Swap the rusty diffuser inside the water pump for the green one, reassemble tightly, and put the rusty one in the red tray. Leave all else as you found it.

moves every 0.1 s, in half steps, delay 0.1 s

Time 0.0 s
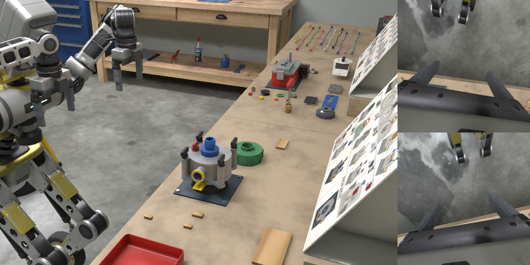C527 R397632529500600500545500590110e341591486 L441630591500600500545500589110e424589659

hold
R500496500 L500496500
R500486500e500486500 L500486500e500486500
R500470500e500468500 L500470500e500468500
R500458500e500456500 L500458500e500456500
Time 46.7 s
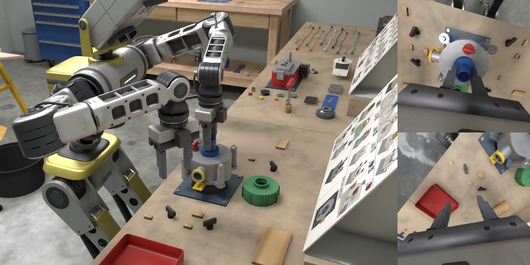C527 R484641468500600500580500560060e422595431 L506652521500600500540500592031e516583591

L500494500
L500486500
R500500500 L500472500
L500460500
L500448500
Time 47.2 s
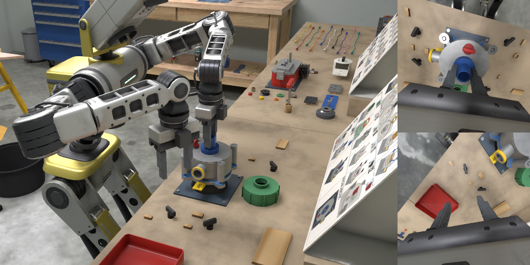C527 R484641467500600500580500560060e422595431 L506649521500600500540500592031e515582591

L500444500
L499442498e488474503
R500496500 L499444498e488474503
R500472500 L500446500e488476503
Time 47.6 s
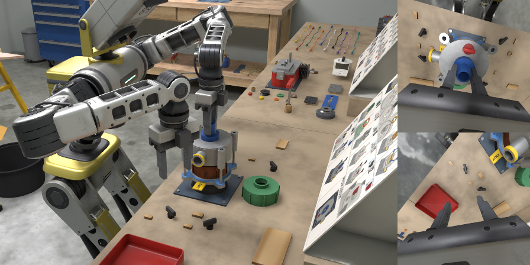C527 R484641468500600500580500560060e422595431 L506638521500600500540500592031e514578592

R501444502 L502450503e490480506
R504430514 L507460519e496486519
R512434530 L515470535e503490538
R525474560 L525486560e509496560
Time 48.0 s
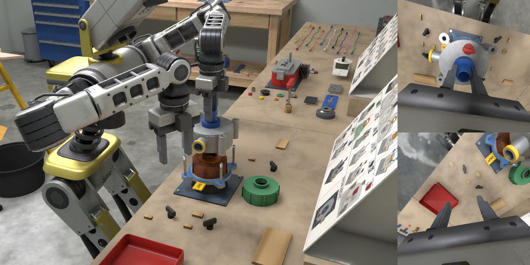C527 R485629469500600500580500560060e424592432 L507629523500600500540500592031e512574594

R537518586e565466525 L533496576e512502575
R541546600e578472531 L536502584e509508582
R542548601e584478537 L535500582e506510581
R541550600502500499500e589486544 L535500582e502512579
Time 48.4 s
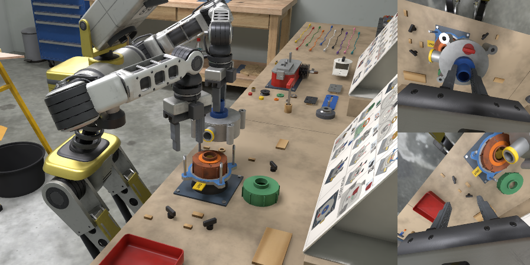C527 R492633487500600499580501560060e437584438 L514629539500600499540501592031e514574609

R543550600e590490550 L535500582e497514579
R543550600e591496559 L535500582e492516578
R541548600e585502565 L535500582e488518576
R536544588e574506562 L535500582e484518573
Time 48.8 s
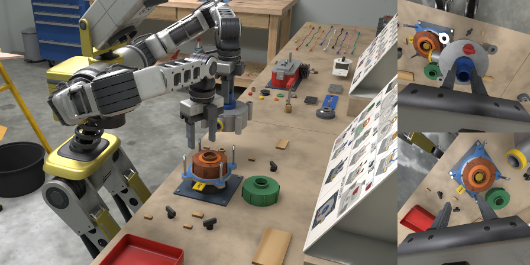C527 R501643508500600499580501560060e457582449 L522630556500600499540501592031e514577626

R530536571 L534500580e482520570
R518522541 L531498573e481518561
R507508515 L524498561e483516548
L514496534
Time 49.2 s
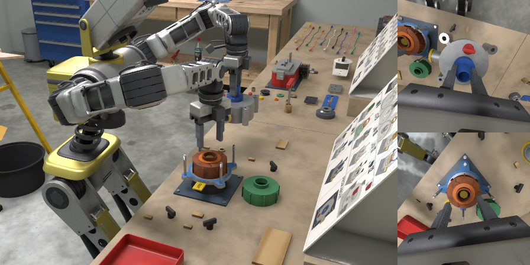C527 R507649521500600500580501560060e469583460 L529631573500600499540501592031e510582641

L505496511
L500496500
hold
hold
hold
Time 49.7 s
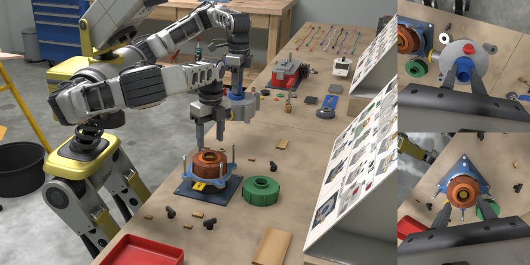C527 R507649521500600500580500560060e469583460 L530631576500600500540500592031e509583645

hold
L499494498
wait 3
R497524499
R497546499
R497554499
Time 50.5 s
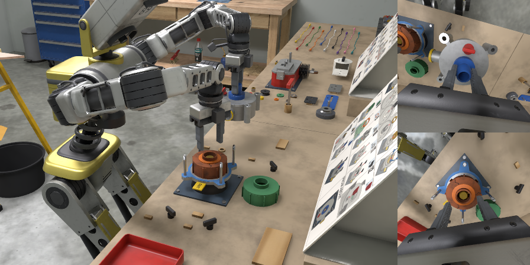C527 R506653521500600500580500560060e469584460 L530631576500600500540500592031e509583644

R500546500
R500528500
hold
R498500501
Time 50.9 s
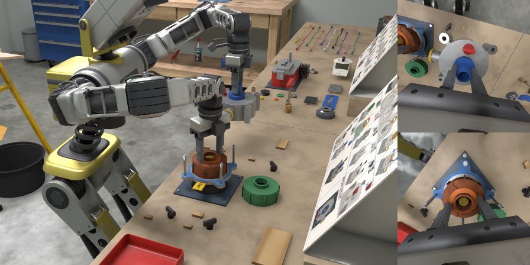C527 R506660520500600500580500560060e471589460 L530631576500600500540500592031e509583644

R498500501500500500460
R500500500500500500460
R500500500500500500460
R500500500500500500490
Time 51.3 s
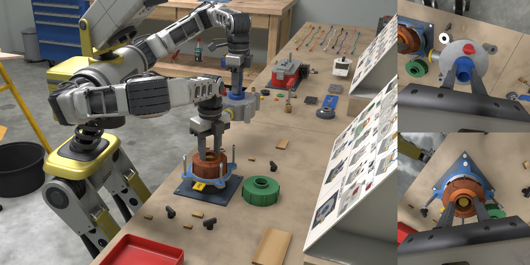C527 R506661521500600500580500560043e471589460 L530631576500600500540500592031e509583644

R500500500500500500490
R500500500500500500490
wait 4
R500468500
R500436500
R500412500e480456503
R497408495
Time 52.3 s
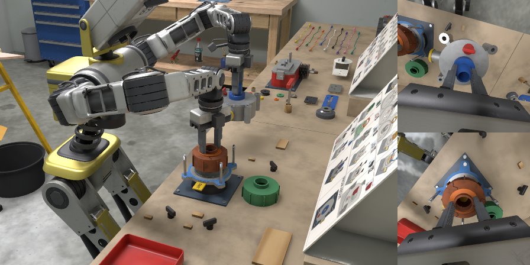C527 R506652521500600500580500560043e470586459 L530631576500600500540500592031e509583644

R488422472
R473444446
R461474418
R453494402
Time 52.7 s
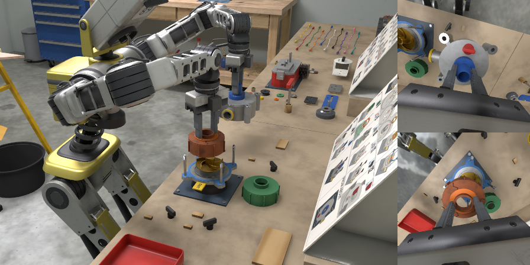C527 R503638513500600500580500560043e463580455 L530631576500600500540500592031e509583644

R449508395e410524427
R449510395e406528436
R450514397e407538445
R451520399e404544451 L498496501
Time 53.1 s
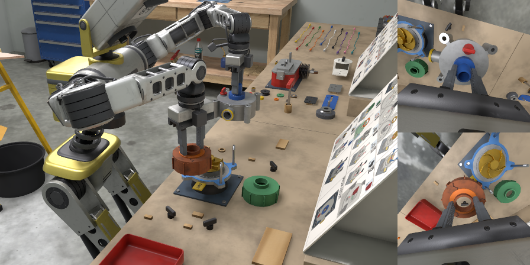C527 R492641491500600500580500560043e444585440 L530631576500600500540500592031e509583644

R451526399e403548461
R452530400e404552470
R452534400e405554479
R452534400e408554489
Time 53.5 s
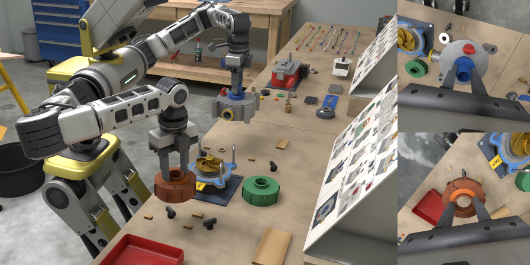C527 R482647469500600500580499560043e423596431 L530631576500600500540500592031e509583645

R452534400e411552497
R452534400
R451534399
R454532399
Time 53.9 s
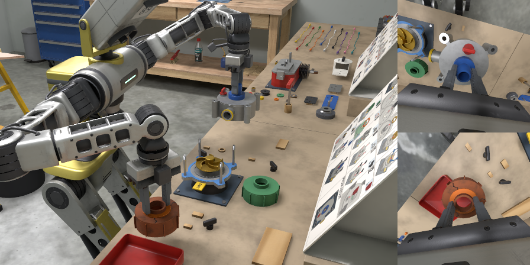C527 R472655448500600501580500560043e404607430 L530631576500600500540500592031e509583645

R457530409
R464524423
R479512454
hold
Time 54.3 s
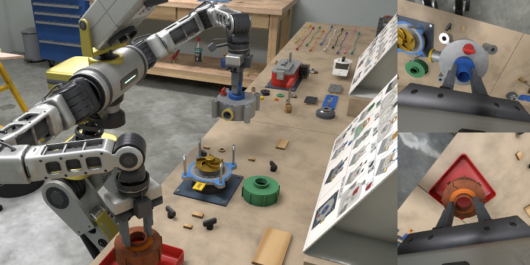C527 R463662430500600501580500560043e392613433 L530631576500600500540500592031e509583645

hold
hold
hold
hold
R502516503
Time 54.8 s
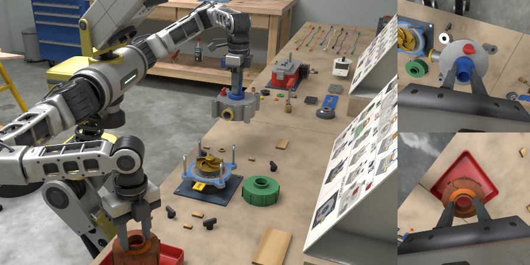C527 R463662430500600500580500560043e391614433 L530631576500600500540500592031e509583645

R504536507
R503544505
R501540502
R500530500
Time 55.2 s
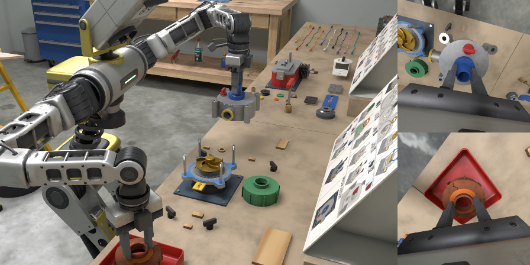C527 R464670431500600500580500560043e392614433 L530631576500600500540500592031e509583645

R500520500
R500508500
hold
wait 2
R500500500500500500535
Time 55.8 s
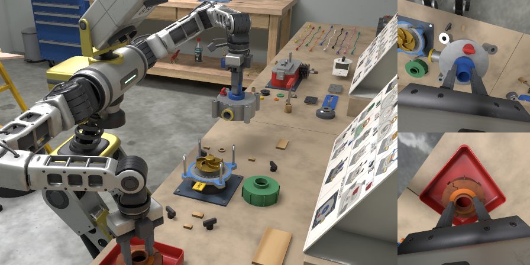C527 R464674430500600500580500560043e392614433 L530631576500600500540500592031e509583645

hold
hold
hold
hold
R500506500
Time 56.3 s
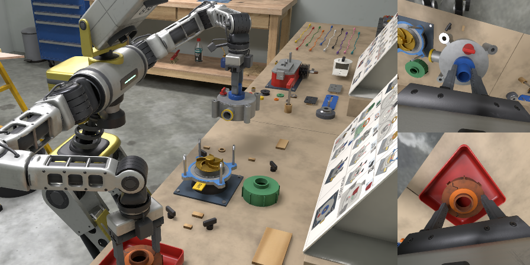C527 R464674430500600500580500560078e392614433 L530631576500600500540500592031e509583645

R500510500
hold
hold
R499502498500500500484
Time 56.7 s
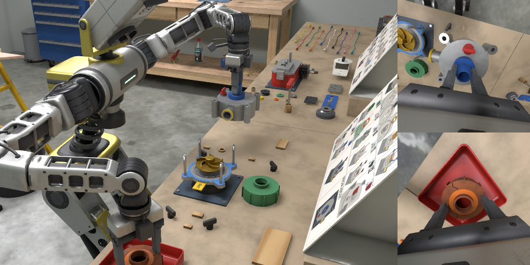C527 R464675430500600500580500560078e392613433 L530631576500600500540500592031e509583645

hold
hold
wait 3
R500494500
R500484500
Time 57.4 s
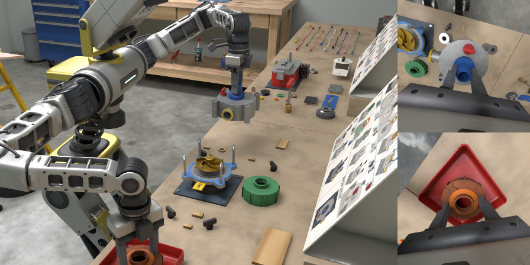C527 R464675430500600500580500560065e392614433 L530631576500600500540500592031e509583645

R500472500
R501468502
R513460513
R530458529
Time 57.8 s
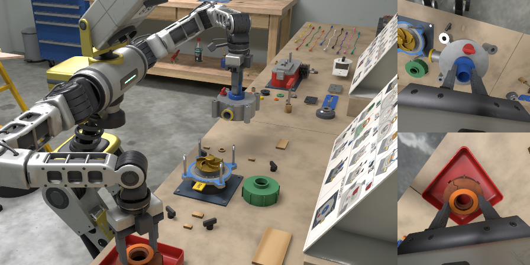C527 R464670430500600500580500560065e392613433 L530631576500600500540500592031e509583645

R556474552
R577494575e588462483 Le498498501
R589504586
R591504585
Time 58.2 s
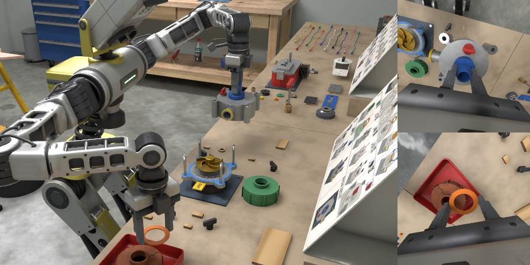C527 R475665441500600500580500560065e404609430 L530631576500600500540500592031e509583645

R590508588
R590506588
R590506588
R590506588e620474541
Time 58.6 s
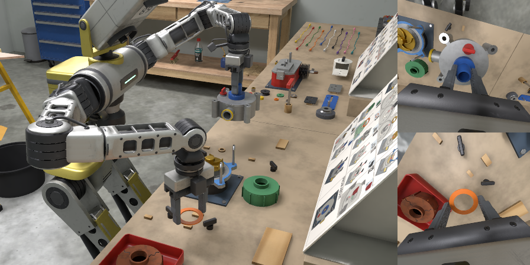C527 R495666459499600500580501560065e429600431 L530631576500600500540500592031e509583645

R590506588e616482550
R592504587e609492557
R592506587e605500567
R592506587
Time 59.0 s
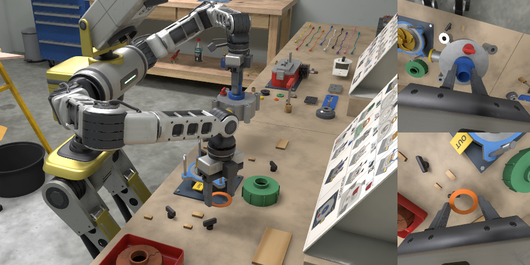C527 R514667478499600500580501560065e454597441 L530631576500600500540500592031e509583645

R590506588
R589506586
R585504579
R573504568
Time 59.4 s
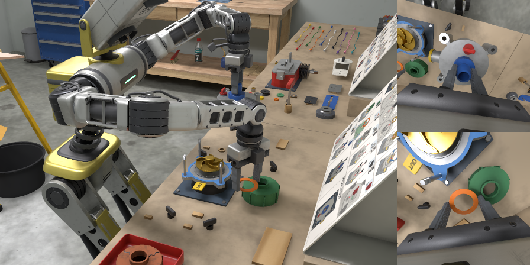C527 R533668497499600500580501560065e474599459 L530631576500600500540500592031e509583645

R543502539
R516500514
hold
hold
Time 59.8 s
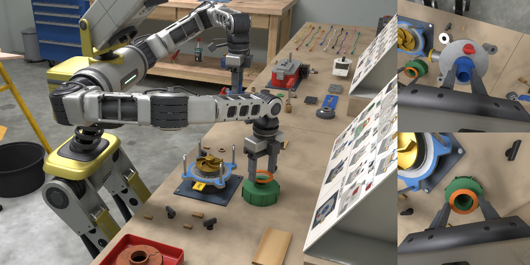C527 R543669506499600500580501560065e482601470 L530631576500600500540500592031e509583645

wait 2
R499500498
R499500498
R498500497
hold
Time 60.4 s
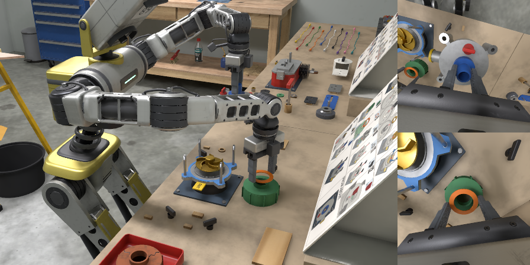C527 R543669506500600500580500560065e482601470 L530631576500600500540500592031e509583645

hold
hold
R501510502
R501522502
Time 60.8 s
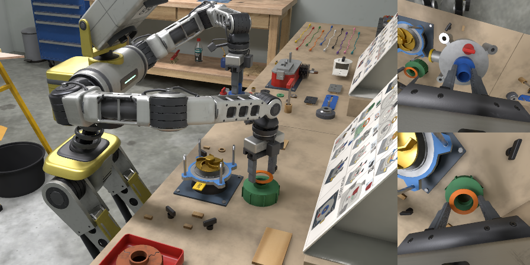C527 R543669506500600500580500560065e481601470 L530631576500600500540500592031e509583645

R500524500
R500518500
hold
hold
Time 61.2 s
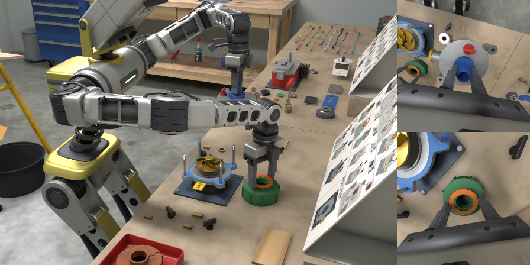C527 R543673506500600500580500560065e482604470 L530631576500600500540500592031e509583645

R498504501
hold
hold
R500504500
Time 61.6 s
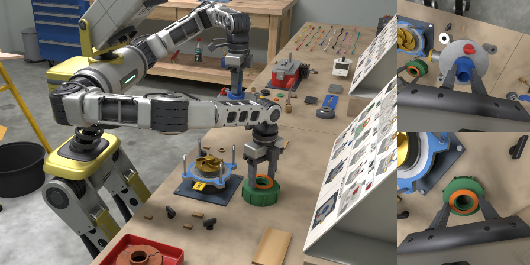C527 R543673506500600500580500560065e482604470 L530631576500600500540500592031e509583645

R502504499
R503500501
R499500503
hold
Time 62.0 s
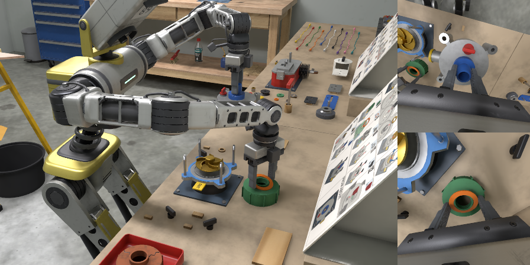C527 R543673506500600500580500560065e482604470 L530631576500600500540500592031e509583645

R498500504
R497498502
R496498500
R496498498
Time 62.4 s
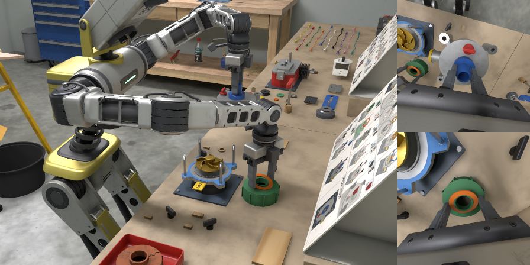C527 R543673506500600500580500560065e482604470 L530631576500600500540500592031e509583645

R498500497
R500500496
R502500496
hold
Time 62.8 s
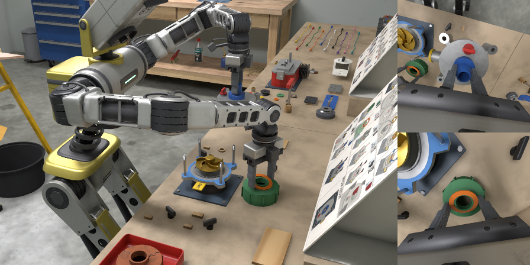C527 R543673506500600500580500560065e482604470 L530631576500600500540500592031e509583645

R503500501
R501500502
R498500501
hold
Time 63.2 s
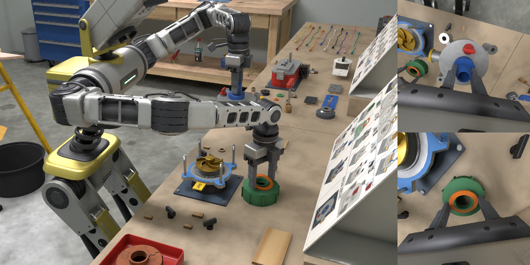C527 R543673506500600500580500560065e482604470 L530631576500600500540500592031e509583645

R498500501
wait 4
R499498503
hold
hold
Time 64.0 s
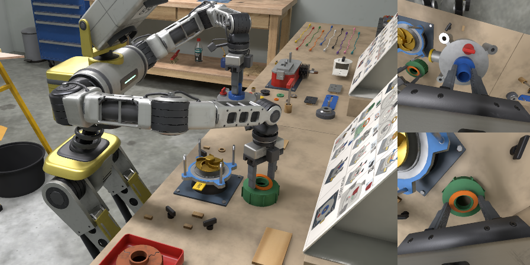C527 R543674506500600500580500560065e482604470 L530631576500600500540500592031e509583645

hold
R500510500
R499518503
R498514501
R500504500
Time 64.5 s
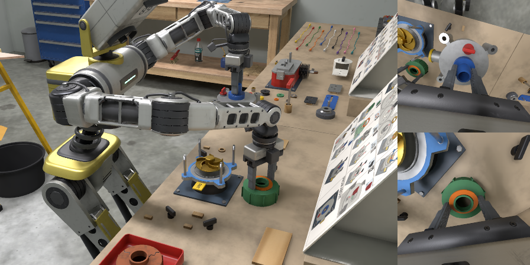C527 R543675506500600500580500560065e482605470 L530631576500600500540500592031e509583645

R500502500
hold
R500502500500500500509
hold
hold
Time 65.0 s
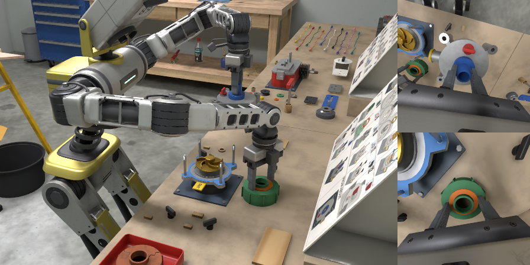C527 R543676506500600500580500560065e482605470 L530631576500600500540500592031e509583645

hold
hold
R498496501
R498492501
R500492500
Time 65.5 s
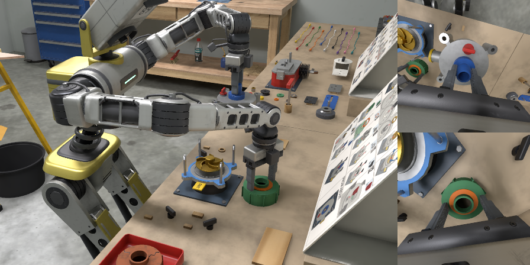C527 R543675507500600500580500560074e482605471 L530631576500600500540500592031e509583645

R499496498
hold
hold
R500498500500500500460
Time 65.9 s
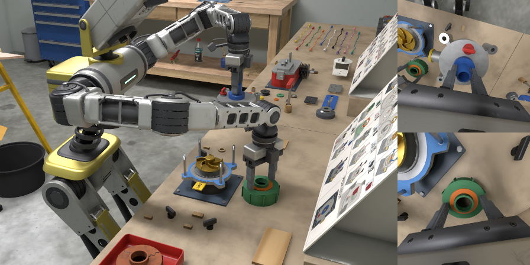C527 R543675507500600500580500560074e482605470 L530631576500600500540500592031e509583645

R500498500500500500460
R500498500500500500460
R500500500500500500460
R500500500500500500490
R500500500500500500490
R500500500500500500490
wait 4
R500472500
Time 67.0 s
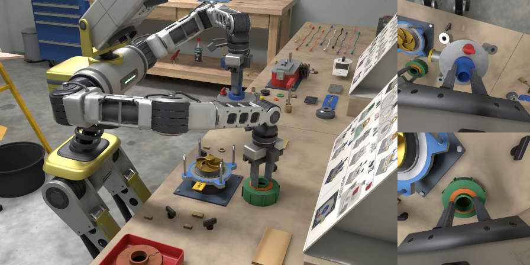C527 R543674507500600500580500560043e482605470 L530631576500600500540500592031e509583645

R500442500
R501414502e494452501
R497404502
R490398504
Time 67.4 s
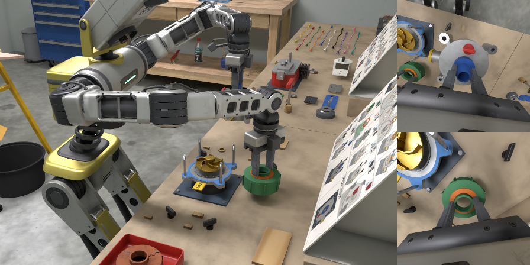C527 R543662507500600500580500560043e481599470 L530631576500600500540500592031e509583645

R481398507
R460412515
R435432524
R414460532
